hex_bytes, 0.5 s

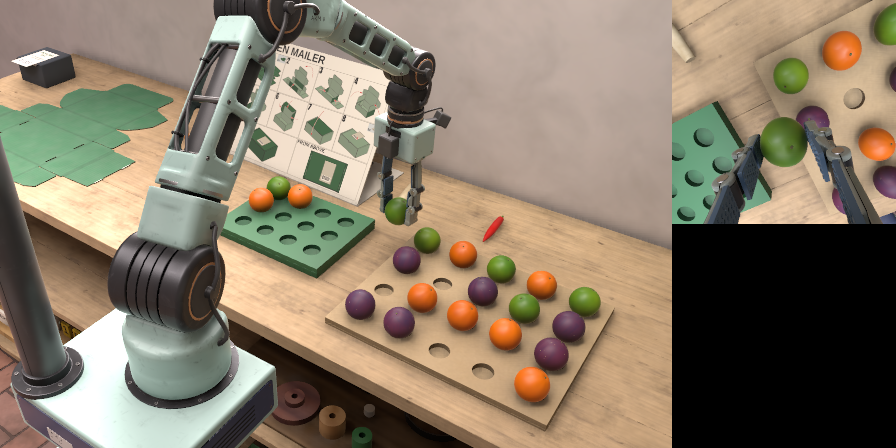R 123 713 1105, 0 100 0, 69 0 -72, 51. Base. Camera 842, 0 56 83, 100 0 0

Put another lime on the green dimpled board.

82B2588E07F97E63EDA74800800800
